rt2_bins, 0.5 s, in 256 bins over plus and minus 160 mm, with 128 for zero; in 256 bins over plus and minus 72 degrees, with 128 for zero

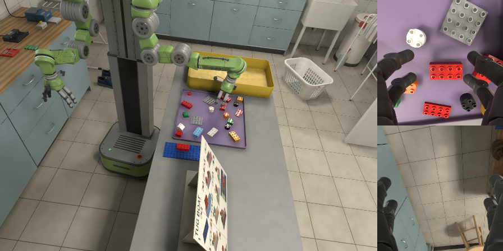R 427 -166 107, 0 0 -100, 0 100 0, 126, tips 18 -74 147, 18 74 147, -18 74 147, -18 -74 147. L 86 655 71, 0 -19 -98, -100 6 -1, 70, tips 18 44 147, 18 -43 146, -18 -43 147, -18 43 146. Base. Camera 1300 673 1044, -69 -11 -71, -24 97 8

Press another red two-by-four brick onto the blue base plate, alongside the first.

0 128 128 128 128 128 128 0 128 128 128 128 128 128 128 128 128 128 128 128 121 131 121 127 128 131 111 128 128 128 128 128 128 128 128 128 128 128 128 128 128 128
